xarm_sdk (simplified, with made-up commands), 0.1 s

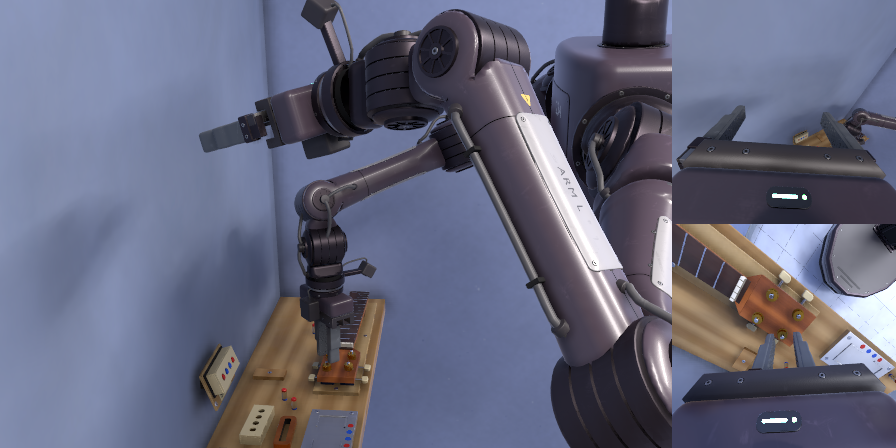R 488 -277 918, 0 0 -100, -66 75 0, 26. L 473 194 1428, 80 -53 -29, -54 -84 5, 110. Base. Camera 260 1003 1592, 15 -94 -31, -99 -15 -3
right.set_servo_cartesian([487.7, -277.1, 918.3, -179.9, 0.0, -138.4])
right.set_gripper_position(200)
left.set_servo_cartesian([472.9, 194.5, 1428.4, 170.8, -72.8, -23.8])
left.set_gripper_position(850)
base.move(0.0, 0.0, 0.0)

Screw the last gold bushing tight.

right.set_servo_cartesian([480.8, -277.7, 918.8, -180.0, -0.1, -109.9])
left.set_servo_cartesian([473.0, 194.4, 1428.5, 171.0, -72.8, -23.9])
